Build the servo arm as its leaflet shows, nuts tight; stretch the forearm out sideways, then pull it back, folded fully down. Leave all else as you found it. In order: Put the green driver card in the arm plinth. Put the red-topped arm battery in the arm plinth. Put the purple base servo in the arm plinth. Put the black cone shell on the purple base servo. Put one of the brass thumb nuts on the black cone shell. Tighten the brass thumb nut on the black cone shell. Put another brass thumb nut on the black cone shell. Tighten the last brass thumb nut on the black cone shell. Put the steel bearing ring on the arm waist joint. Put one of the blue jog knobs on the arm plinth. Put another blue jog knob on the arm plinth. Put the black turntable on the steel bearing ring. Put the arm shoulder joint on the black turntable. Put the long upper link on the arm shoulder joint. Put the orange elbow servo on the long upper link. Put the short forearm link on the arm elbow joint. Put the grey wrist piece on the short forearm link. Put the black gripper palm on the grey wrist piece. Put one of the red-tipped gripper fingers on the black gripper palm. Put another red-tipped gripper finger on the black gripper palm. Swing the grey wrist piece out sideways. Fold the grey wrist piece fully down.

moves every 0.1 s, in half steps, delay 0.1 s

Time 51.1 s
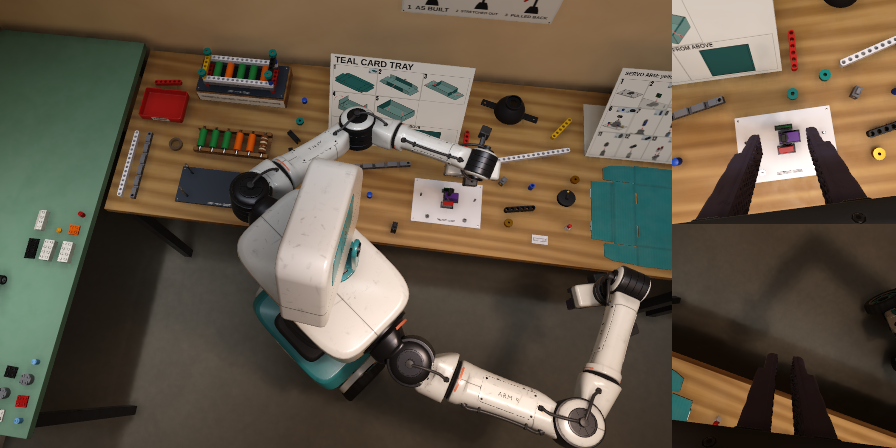C572 R636828299500600500400500491016e598756234 L574832392506594533599499486050e502777399

hold
L500500500 B500500502
B500500507
B500500515
B500500523
R499500502 L499500502 B500500530
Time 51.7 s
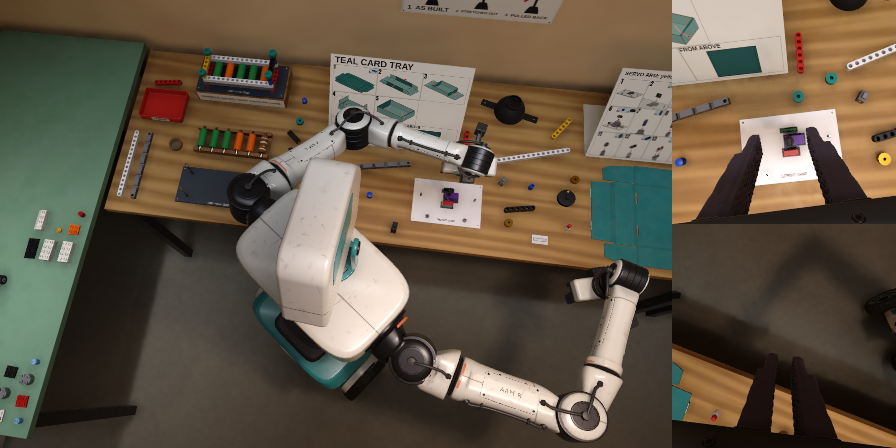C572 R636828304500600500401500488016e599756237 L571832395504594533599499489050e500777400

B500500537
R499500502 B500500544
B500500551
R500500503 L499500502 B500500557
B500500562
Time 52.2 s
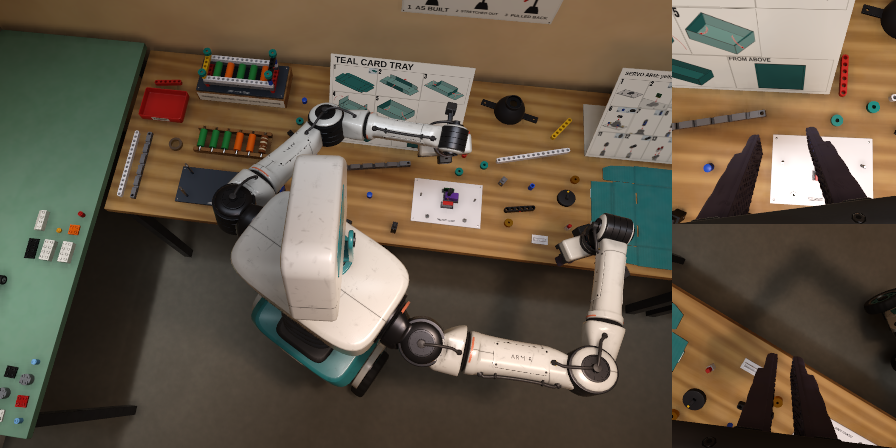C572 R632828331500600500404500471016e607756257 L554832410499594534600499506050e484777402

R499500502 L500500500500498500500 B500500566
L498500499 B500500571
B500500575
B500500577
B500500579
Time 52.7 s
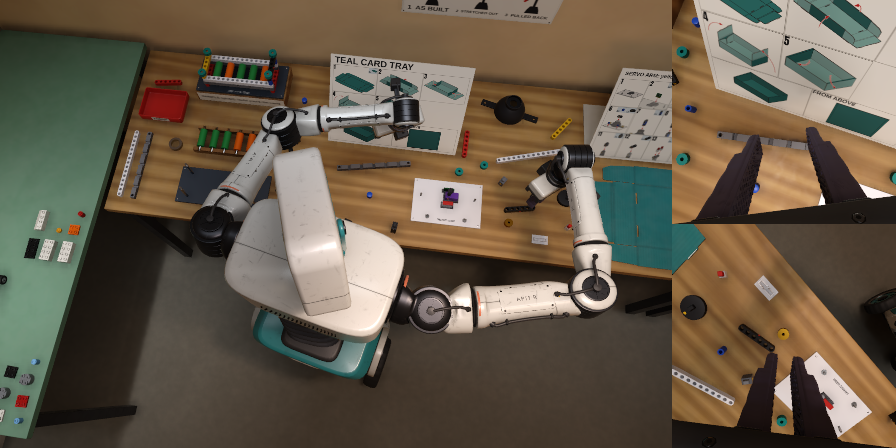C572 R617828373500600500416500446016e613756294 L520832427490594532594499533050e456777401

R500500500 L500500500 B500500580
B500500581
B500500581
B500500580
B500500578
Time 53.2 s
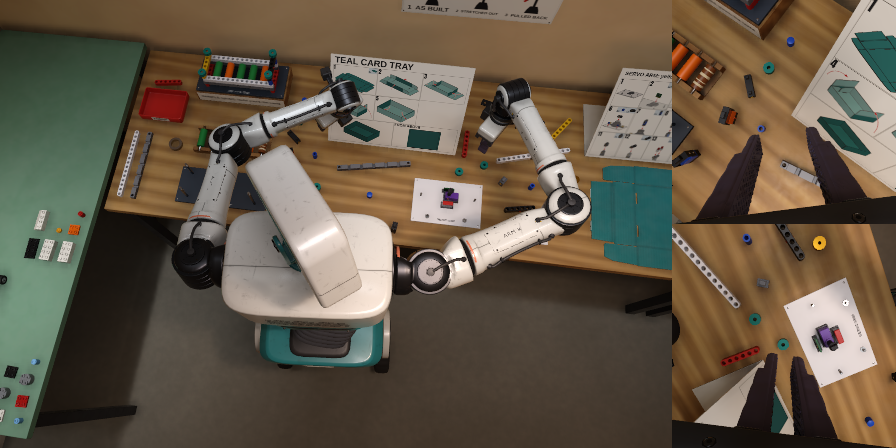C572 R584829417500600500439500421016e605756345 L474832435479594527578499563050e419777387

B500500575
B500500572
B500500568
B500500564
B500500559
